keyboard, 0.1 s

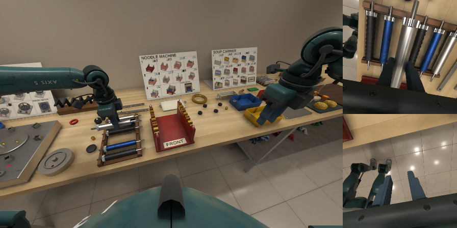R 309 261 264, -1 100 -1, 96 1 26, 32. L -237 363 343, 0 100 -1, -27 1 96, 24. Base. Head 0 42. Camera 486, 0 67 74, 100 0 0

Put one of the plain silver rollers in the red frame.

L> d4 r9 w2 i1 x24
